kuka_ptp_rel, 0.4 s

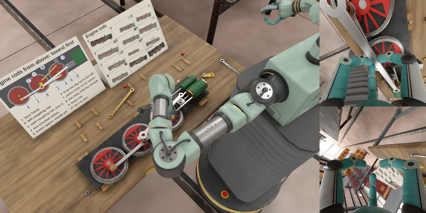R joints 61 88 -66 135 -135 44 104, 468 -312 211, 74 35 -58, -53 83 -16, 34, tips 0 -25 133, 22 13 133, -21 12 133. L joints 108 99 -110 133 -129 109 17, 263 451 113, 0 0 -100, 95 31 0, 10, tips 0 19 132, 4 -6 132, -9 -8 129. Torso joints 369. Base. Camera -203 748 1071, 46 -28 -84, -53 -85 0

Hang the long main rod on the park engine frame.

R: GRIP(34.1)
L: PTP_REL {A1 1.12, A2 0.46, A3 -2.30, A4 -0.41, A5 0.33, A6 -1.61, A7 0.06}
L: GRIP(0.0)
L: SET_thumb({thumb_x 0.0, thumb_y -1.6, thumb_z -1.8})
L: SET_index({index_x 0.7, index_y 1.7, index_z 0.7})
